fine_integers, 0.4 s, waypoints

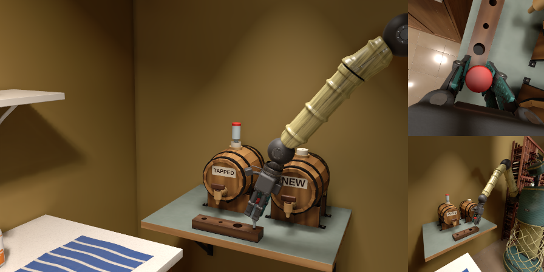R 815 -213 100, 34 1 -94, 1 -100 0, 32. Camera 406 1015 613, 43 -88 -20, -90 -44 1
81509,-21350,9954,-30885,-182,-5486,3230

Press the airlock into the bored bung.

80356,-28553,23938,-31112,2305,-5459,45
